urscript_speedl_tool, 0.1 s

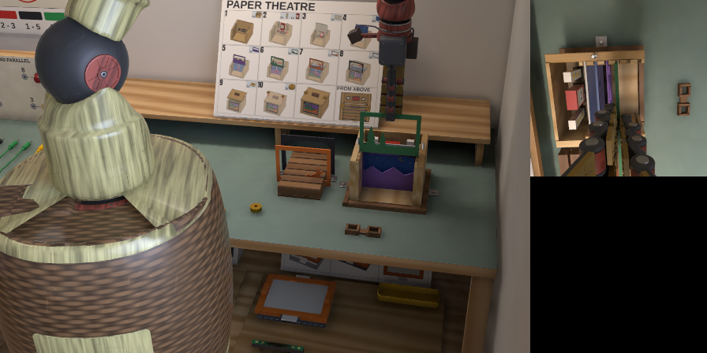R 232 692 1366, 0 100 0, -25 0 -97, 1. Base. Camera 1708, -3 52 85, 100 5 0

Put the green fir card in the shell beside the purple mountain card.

speedl(in_tool([0.001, -0.002, 0.041, 0.00, 0.00, 0.00]), a=5)
rq_move(255)
set_base([0.000, 0.000, 0.00])
